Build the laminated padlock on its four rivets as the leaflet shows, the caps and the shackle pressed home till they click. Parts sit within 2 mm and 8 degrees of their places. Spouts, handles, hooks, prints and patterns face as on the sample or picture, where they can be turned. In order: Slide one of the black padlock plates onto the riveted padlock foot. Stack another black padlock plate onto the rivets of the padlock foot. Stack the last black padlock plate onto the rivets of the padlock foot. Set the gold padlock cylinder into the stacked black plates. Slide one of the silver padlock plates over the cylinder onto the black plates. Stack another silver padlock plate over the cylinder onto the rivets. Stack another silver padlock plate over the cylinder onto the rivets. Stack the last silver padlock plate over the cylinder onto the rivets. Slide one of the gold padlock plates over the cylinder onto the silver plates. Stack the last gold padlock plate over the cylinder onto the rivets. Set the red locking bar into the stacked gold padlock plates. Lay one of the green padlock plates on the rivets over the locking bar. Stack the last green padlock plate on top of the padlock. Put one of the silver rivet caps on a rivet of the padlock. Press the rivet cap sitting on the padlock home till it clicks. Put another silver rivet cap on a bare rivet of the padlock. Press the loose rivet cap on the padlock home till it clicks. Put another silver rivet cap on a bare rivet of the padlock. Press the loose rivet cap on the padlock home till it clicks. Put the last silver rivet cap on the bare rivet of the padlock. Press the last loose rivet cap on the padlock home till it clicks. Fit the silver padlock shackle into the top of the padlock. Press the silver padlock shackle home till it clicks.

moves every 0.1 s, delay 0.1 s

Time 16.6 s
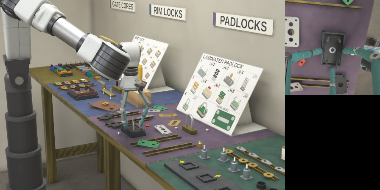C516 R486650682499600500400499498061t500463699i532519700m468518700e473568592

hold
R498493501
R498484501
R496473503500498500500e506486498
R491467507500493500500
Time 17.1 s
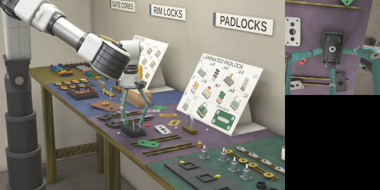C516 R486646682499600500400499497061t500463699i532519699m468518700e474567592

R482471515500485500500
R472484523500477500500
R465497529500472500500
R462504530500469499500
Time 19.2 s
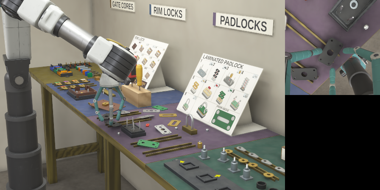C516 R464653700500600499422499438061t500463699i532519699m468518700e478574611

hold
hold
Rt500503500i498498500m503499500
Rt500508500i493496500m508496500
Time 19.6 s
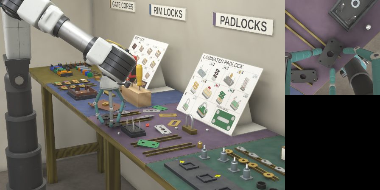C516 R464655700500600500422499438061t500463699i532519699m468518700e477575611

Rt500501500i498499500m502499500
Rt500504499i495497499m505496499
Rt500505498i495496498m506495498
Rt500508499i494495499m508494498
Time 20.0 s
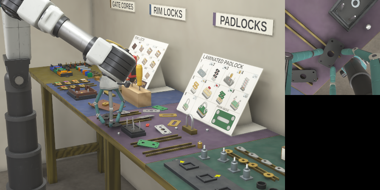C516 R464655701500600500422500438049t500468699i525516699m475516699e477575611

Rt500507499i494496499
Rm505496499
hold
hold
R499501501
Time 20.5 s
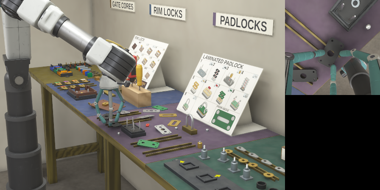C516 R464654701500600500422500438041t500472698i521515698m479515698e477575611

R499502501
R499500501
R499497501
R499494500
R499490500
R499485500
R500481499t500505500i496497500m504497500
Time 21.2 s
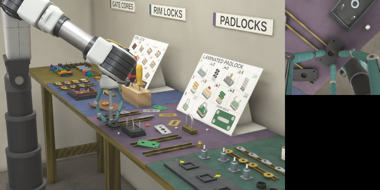C516 R464653700500600500422500438035t500474698i520512698m481512698e478573611

R505476495500502500500t500505500m504497500
R508477493500503500500t500500502i500500502m499500502
R506484493t500497502i503501502
Rt500502500i496498500m504498500
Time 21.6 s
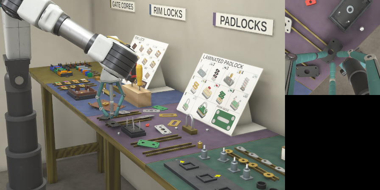C516 R466646699500600500421500439028t500478698i517510698m484509698e479571609

Rt500503500i500500501m499500500
Rt500502500i501501500m498501500
R498498501t500496500i506503500m494504500
R497496502t500490500i509505500m491506500
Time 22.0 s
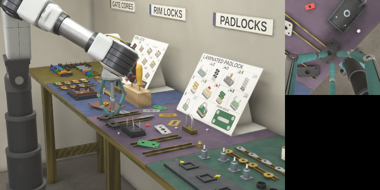C516 R466644698500600500420500440029t500479699i518510700m482510699e479570608

R495494504500499500500t500486500i513507500m488507500
R495492505m490505500
R494492505500499499500t500495500
R495492504500499499500
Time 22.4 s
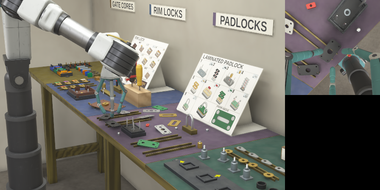C516 R465643699499600500421500439058t500465699i531517699m470517699e480569609

R495494503
R497496502
hold
hold
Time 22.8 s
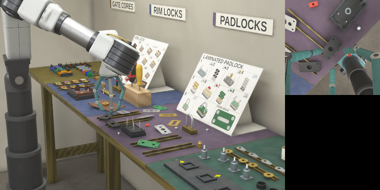C516 R464641700500600500421500439061t500463699i532518699m468518699e480569610

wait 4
R499500500
hold
hold
hold
R498508500500503500500
R499517499499506500500
R499527499499509500500
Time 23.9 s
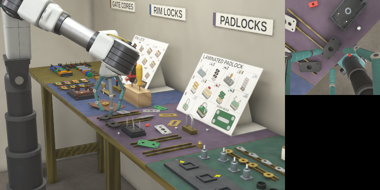C516 R464643700500600500420500440061t500463699i532518699m468518699e479570610

R500529499499510500500
R499527500500507500500
R499520500
R498512500
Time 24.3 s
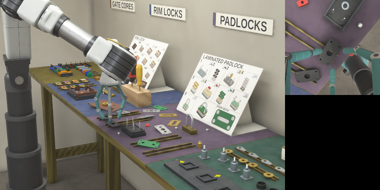C516 R465652699500600499415499448061t500463699i532518699m468518699e477575610

hold
hold
Rt500503500i498499500m502499500
Rt500508500i493496500m507496500
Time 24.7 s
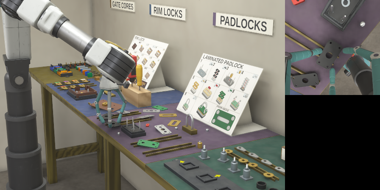C516 R464655699500600499414499448061t500463699i532518699m468518699e476575610

Rt500502500i499500500m501500500
Rt500503499i495497499m505497499
Rt500505498i493496498m506496498
Rt500507499i492495499m508495499
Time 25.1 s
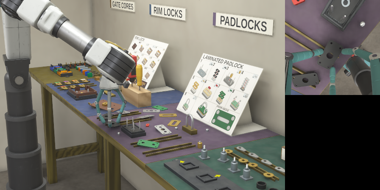C516 R464654699500600499414499448050t500468699i527516699m473516699e476575610

Ri494496499
Rt500504500
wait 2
R499502501
hold
R499500501
R499497500
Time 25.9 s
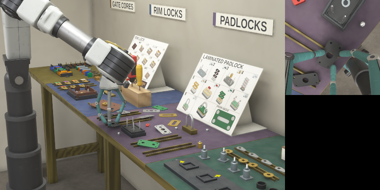C516 R464654699500600500414500448041t500471698i521515698m478515698e476575610

R499494501
R499490501
R499485501
R500481499500501500500
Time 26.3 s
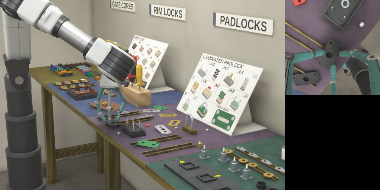C516 R464652699500600499414500448041t500471699i520514698m479514698e477575610

R505476494
R511472488
R519472479500502500500
R526474472
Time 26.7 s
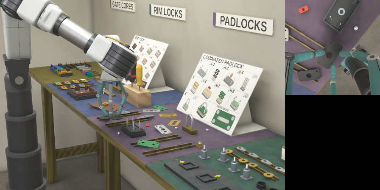C516 R468643696500600499414500449041t500471699i520514698m479514698e479569605

R531477466500503500500
R532479465500503500500
R530485468500503500500
R525493473
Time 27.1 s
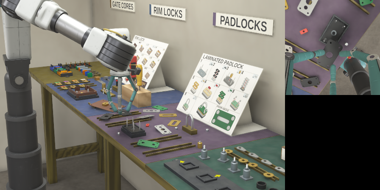C516 R479637684500600500412500452041t500471699i520514698m479514698e477561593

R517503482
R508511491499501500500
R502511497
hold
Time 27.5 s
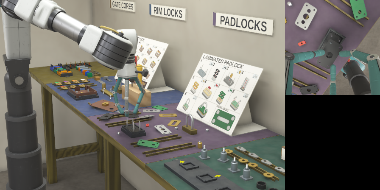C516 R484639679499600500412499453041t500471699i520514698m479514698e475559589

R499501501500500499500
hold
hold
R501499498500501499500
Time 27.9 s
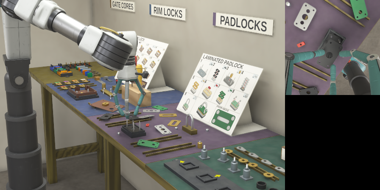C516 R484640679500600499411500454041t500471699i520514698m479514698e475560589

R504499496
R505500495500501498500
R504501496
R502503498
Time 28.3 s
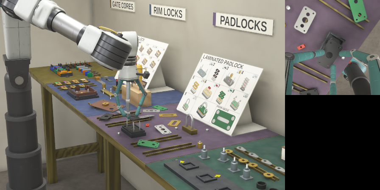C516 R486640677501600499411501455041t500471699i520514698m479514698e475560588

R500505500
R499507501
R499507501
R499509501
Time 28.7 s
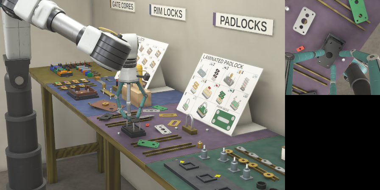C516 R486643677502600499411501455041t500471699i520514698m479514698e474561587

R499511501
R498513501
R499514500
R498514500
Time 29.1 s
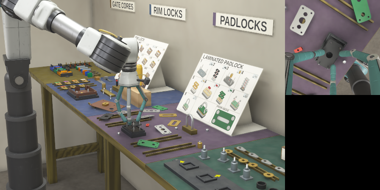C516 R486647677502600499411501455040t500471699i520514698m479514698e473562588

R499512500
R499507501
hold
hold
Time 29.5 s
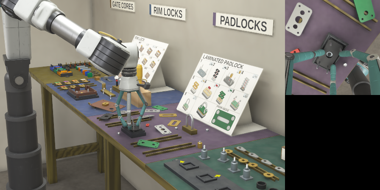C516 R486650677502600499411501455040t500471699i520514698m479514698e473564588

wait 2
Rt500501500i502499500m498499500
Rt500496501i508502501m493502501
Rt500493501i511504501m490504501
Rt500493500m492504501
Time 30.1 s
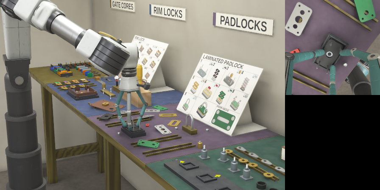C516 R486651677502600499411501455048t500468699i526515699m474515699e473564588

Rt500496500
Rm498501500
hold
R499497500
R498489501500501500500
R497479503
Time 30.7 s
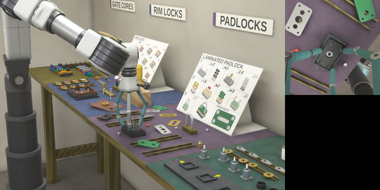C516 R486650677502600499411501455061t500463700i531518699m468518699e473564588

R491473512500506500500
R485473523500511500500
R477482536500517501500
R472491544500520501500
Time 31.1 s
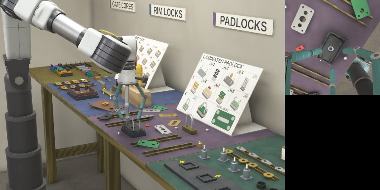C516 R483642682502600500407501462061t500463700i531518699m468519699e476564593

R469498547500522501500
R468501547500523500500
R468501547500523500500
R468501548501523500500
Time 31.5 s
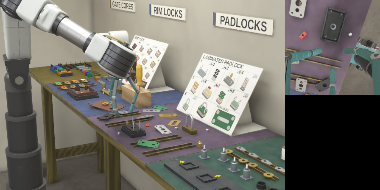C516 R473641697501600499401501488061t500463700i531518699m468519699e478572609

R468500548501523500500
R469501547501523500500
R470500545501522500500
R471501542501521501500
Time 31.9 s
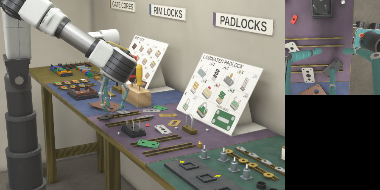C516 R463642714500600500401500515061t500463700i531518699m468519699e477580627

R477505533501516500500
R484509523500511500500
R491508512500506500500
hold
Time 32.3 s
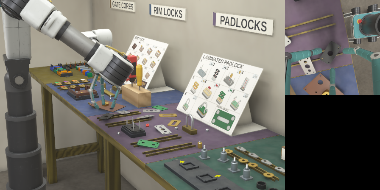C516 R455644725500600500406500533061t500463700i531518699m468519699e474585637

hold
hold
R499506500
R499513500
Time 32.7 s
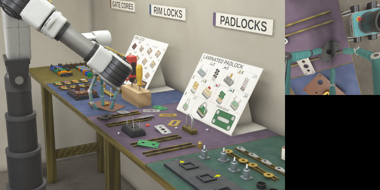C516 R455645725500600501406500535061t500463700i531518699m468519699e473585636

R500520500
R500522500
R499520500
R499516500
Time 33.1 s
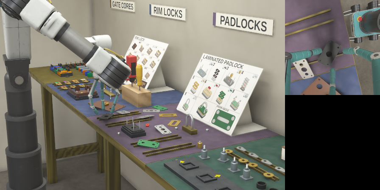C516 R455651725500600500406500535061t500463700i531518699m468519699e472587635

R499509501
hold
hold
Rt500503500i498499500m502499500
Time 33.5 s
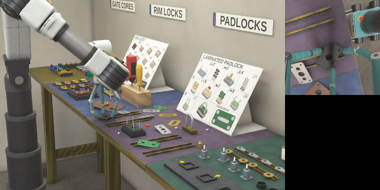C516 R456655725500600500406500534061t500463700i531518699m468519699e471588635

Rt500509500i493496500m507496500
R498499500499500500500t500512500i490494500m510494500
Rt500503499i496497499m504497499
Rt500505498i496496498m505496498
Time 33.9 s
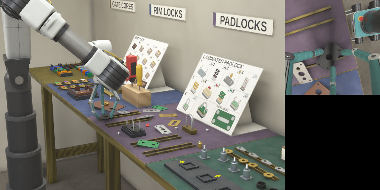C516 R455654725500600500406500534047t500469700i524516699m475516699e471588636

Rt500509498i493494498m508494498
hold
hold
hold
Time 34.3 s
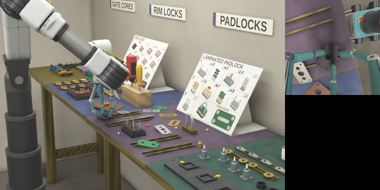C516 R455654725500600500406500534039t500471699i519515698m481515698e471588636

hold
R500502500500500500500
hold
R500501500
R499498500
R499495500
R500491500
R502486497500498500500
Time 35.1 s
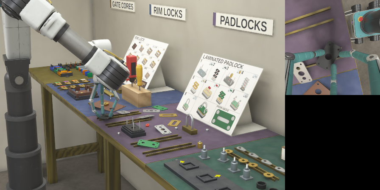C516 R455653725500600500406500534038t500471699i519514698m481514698e471588636

R505483491500495500500
R513483479500489500500
R520484467500483500500
R528484456500478500500
